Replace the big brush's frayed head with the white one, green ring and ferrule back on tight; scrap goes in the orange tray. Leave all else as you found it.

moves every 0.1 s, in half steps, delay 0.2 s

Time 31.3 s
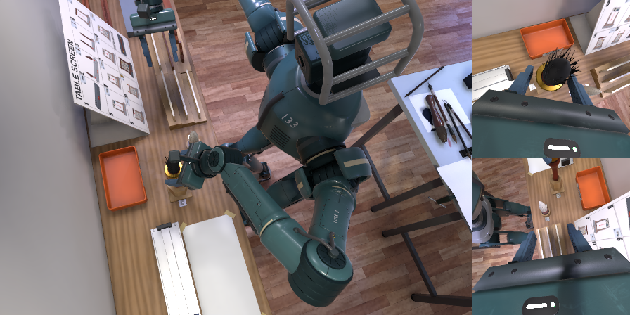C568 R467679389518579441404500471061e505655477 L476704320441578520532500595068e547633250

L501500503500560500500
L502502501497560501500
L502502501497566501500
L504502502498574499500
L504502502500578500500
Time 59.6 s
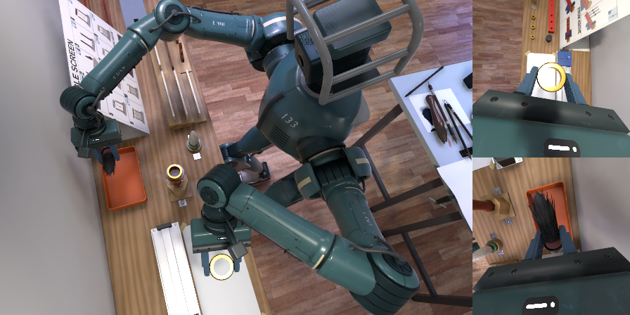C568 R431711327507597475404500471031e473653401 L508673254507579439401500488051e569625248

R502574505530500510500
R501576503531500508500
R501570503527500509500
R501562503520500508500
R501548503513500505500
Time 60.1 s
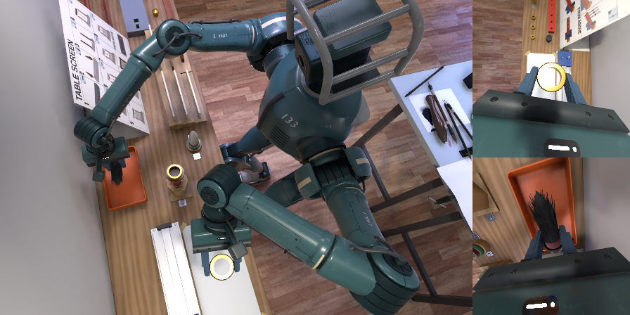C568 R432728328501600499404500471031e474659389 L508673254507579439401500488051e569625248

R502534501e498530488
R500520500502500501500e494526498
R499512502e495518502
hold
R500502500500500500523
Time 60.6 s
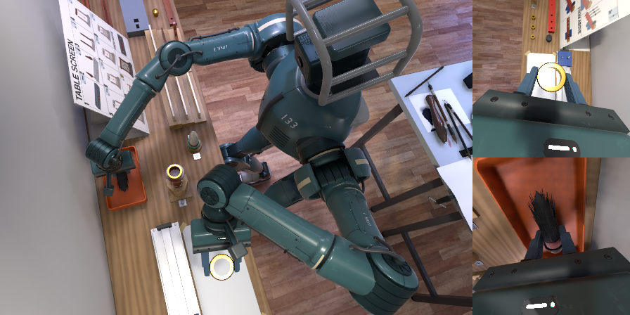C568 R432741329497599510404500471031e475668383 L508673254507579439401500488051e569625248

hold
hold
hold
hold
hold
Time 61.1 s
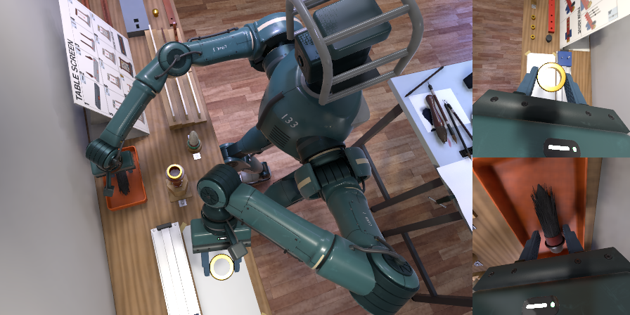C568 R432741329497599510404500471053e475669383 L508673254507579439401500488051e569625248

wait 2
R500490500
R500478500
R500462500
R502448501
R510438506496500498500
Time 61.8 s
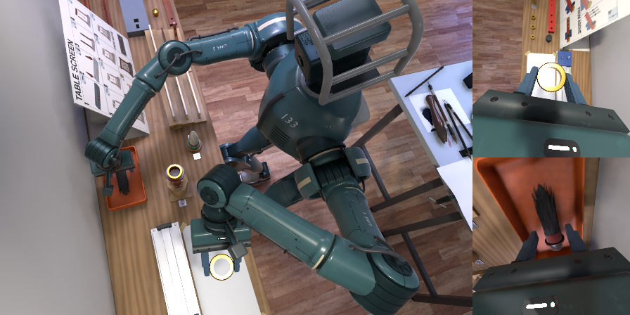C568 R432739329497599510404500471054e475667384 L508673254507579439401500488051e569625248

R521438517491500496503
R535446531483502495500
R551456540477502493500
R562464549473500491500
R569468552470500490500e504468629
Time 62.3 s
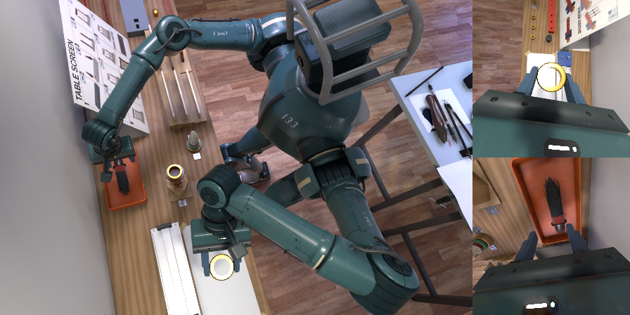C568 R438722334499600501404499471057e473653402 L508673254507579439401500488051e569625248

R572472555468500489500e512480628
R574474556470500488503
R573480554470500488500
R568490550471500491500
R565506548473500491500
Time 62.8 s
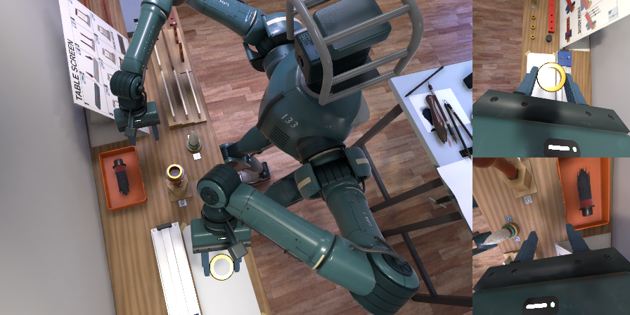C568 R457714349507596473404499471060e477649437 L508673254507579439401500488051e569625248

R564516545476500490500
R562526543478500491500e538540582
R559530541478500491500e543540576
R552528536480500492500
R544524529483500495500
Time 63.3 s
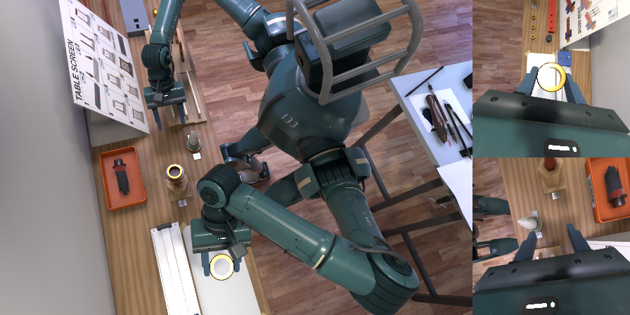C568 R472717360513587453404499472060e485657458 L508673254507579439401500488051e569625248

R532516522488500497500
R521510513494500498500
R509506506
hold
hold
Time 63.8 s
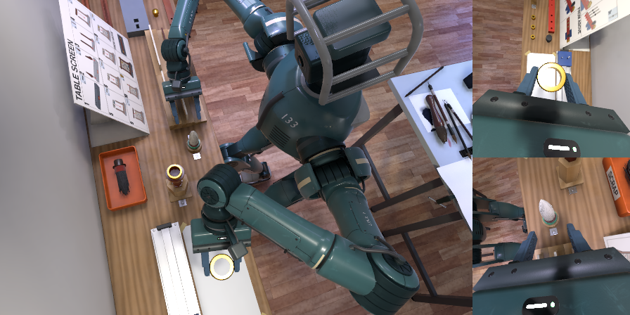C568 R483723368517579441404499472060e495666472 L508673254507579439401500488051e569626248

hold
R502504494498500499500
R505510489
R506518481
R509522471500498500497
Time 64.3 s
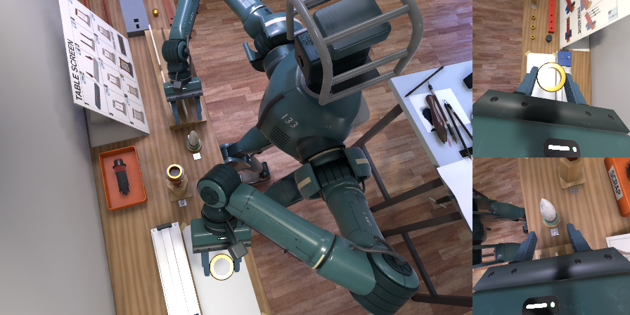C568 R483723367517578440404500472060e494666472 L508673254507579439401500488051e569626248

R511526468
R509526467
R508524471
R508520475
R506516479e482492475
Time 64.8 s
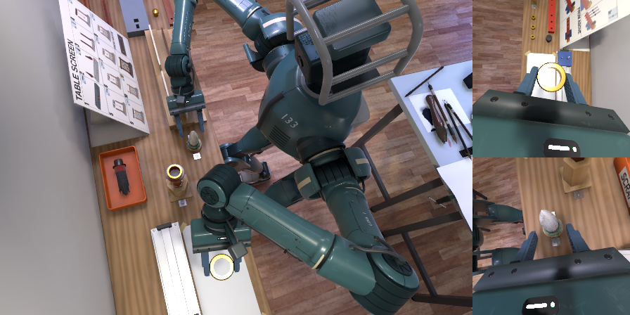C568 R486731358518579441404500471057e486665463 L508673254507579439401500488051e569626248

R506514481501500498497
R503508486
R503506493
hold
hold
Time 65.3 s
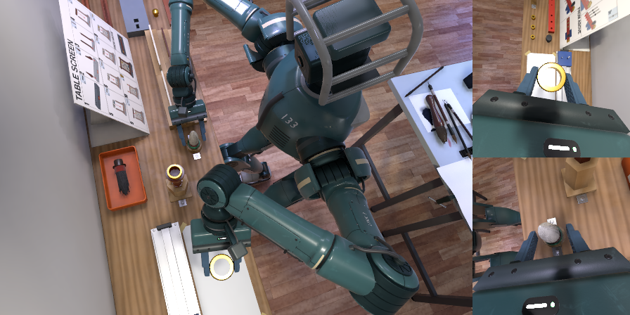C568 R487734354518579441404501471057e482665457 L508673254507579439401500488051e569626248

R500500500499500502460
R500500500499500502460
R500500500500500500460
R500500500500500500464
hold
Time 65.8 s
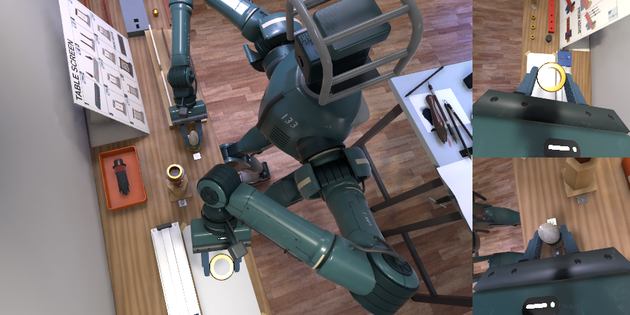C568 R488734354518579441404500471032e482664457 L508673254507579439401500488051e569626248

hold
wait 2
R500492500
R500484500
R500474500
R500464500
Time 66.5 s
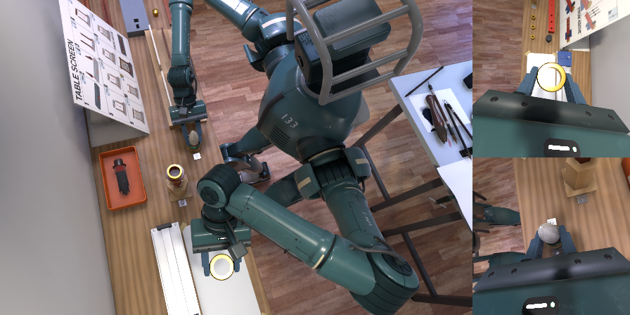C568 R487733354518579441404500471031e482664457 L508673254507579439401500488051e569626248

R500454496
R497448490
R493438480
R489430468e494464474
R487424458
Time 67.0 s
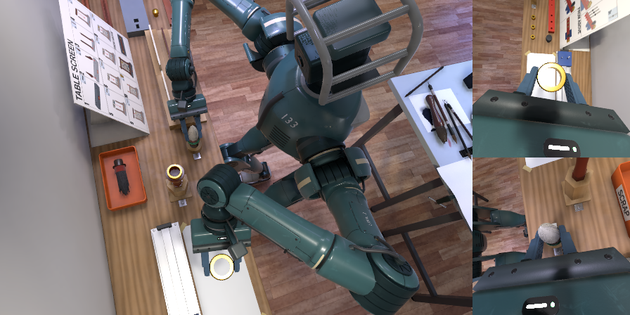C568 R487723353518579441404500471031e484661458 L508673254507579439401500488051e569626248

R486422455
R486420455
R485420453
R486428451
R486438449e494464446
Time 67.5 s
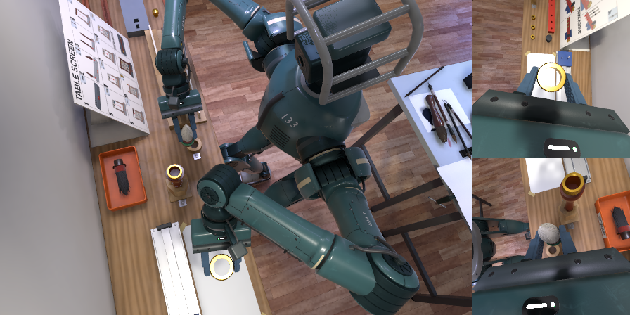C568 R484701342518579441404500471031e481651449 L508673254507579439401500488051e569625248

R483458441500502500500e491470442
R481478436
R482494439
R484502444
R489510459
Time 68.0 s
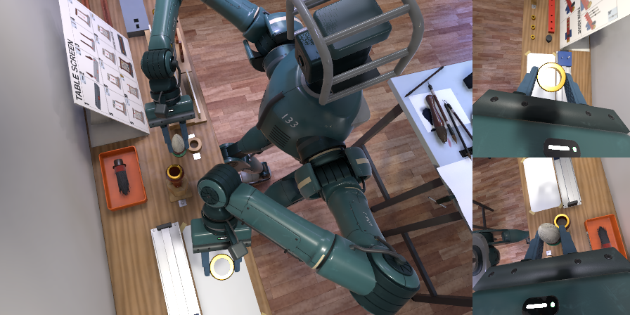C568 R480687326518579441404501471031e478643434 L508673254507579439401500488051e569625248

R495516476
R497516490
R498510499
hold
R500502500
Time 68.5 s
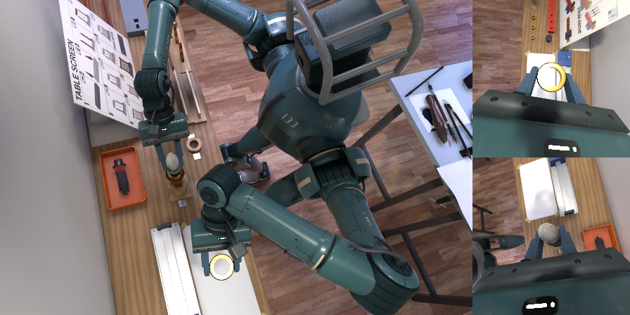C568 R478690316518578441404500471031e476645424 L508673254507579439401500488051e569625248

hold
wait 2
R499502502
R499506502
R500510500502500501500
R500510500
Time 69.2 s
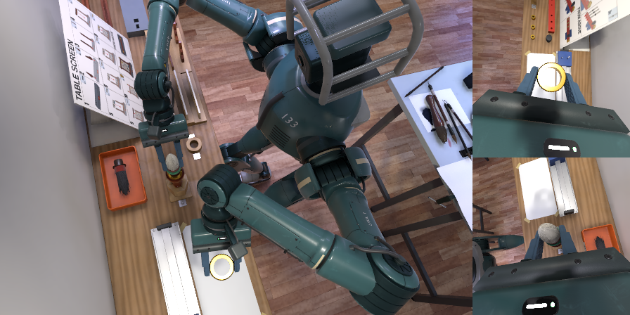C568 R477691316518578441404500472031e476645424 L508673254507579439401500488051e569625248

R500510500
R500510500
R500510500
R500508500
R500508500
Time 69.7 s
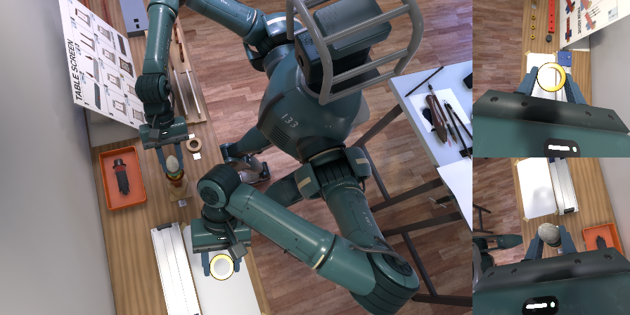C568 R477694316518579441404500472031e475646424 L508673254507579439401500488051e569625248

R500510500
R502510501
R502510501
R500510500
R500508500
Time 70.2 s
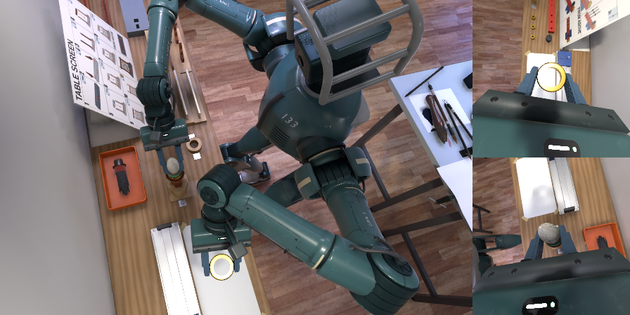C568 R478697316518579441404500471031e475647424 L508673254507579439401500488051e569625248

R499506502
hold
hold
R500500500500500500500
hold
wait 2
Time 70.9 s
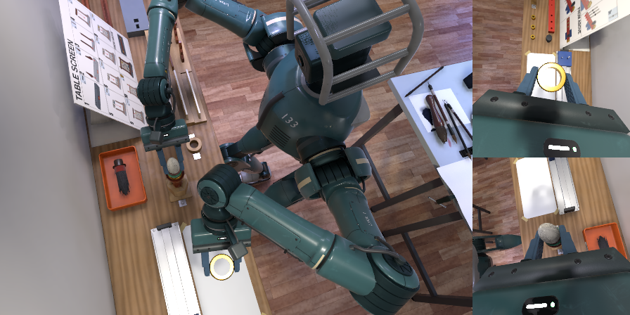C568 R478697316518578441404500472031e474648424 L508673254507579439401500488051e569625248

R500500500500500500527
hold
hold
hold
hold
hold
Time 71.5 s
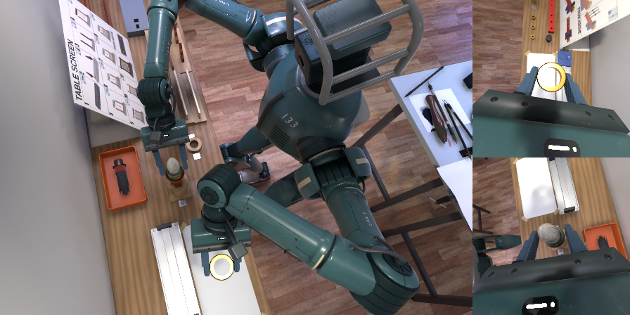C568 R478697316518578441404500471058e474648424 L508673254507579439401500488051e569625248

hold
R498500506
R495498511502500501500
R493488523
R491478533500500500503
R488474545 L497498507
R487470553 L492498519500498500500
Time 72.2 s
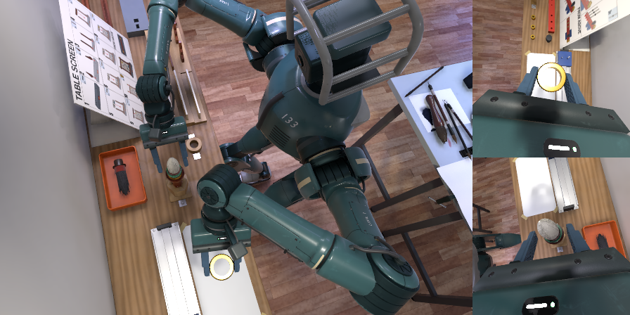C568 R476696319517579441404500472058e475647426 L508673254507579439401500488051e569625248

R487472564 L486498533500496500500
R487476575 L480498550500494500500
R489480584e527508572 L473500567500492500500
R490482589e533510574 L467498581500492500500
R489484591e533518572 L464498589500490500500
